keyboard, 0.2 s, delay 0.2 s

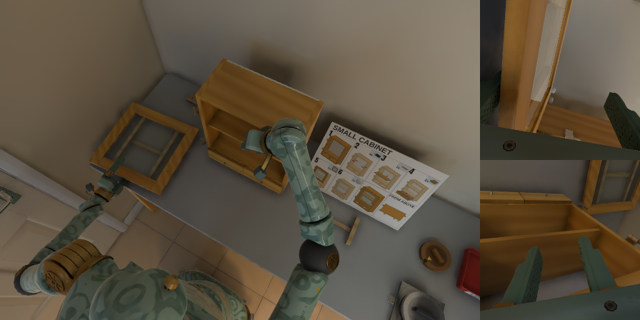R 31 758 386, -35 87 33, -92 -40 7, 40. L -482 1115 479, 42 13 90, 6 -99 12, 103. Base. Camera 1181, -1 91 42, 100 1 0

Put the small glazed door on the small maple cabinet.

R> r1 s2 L> x40
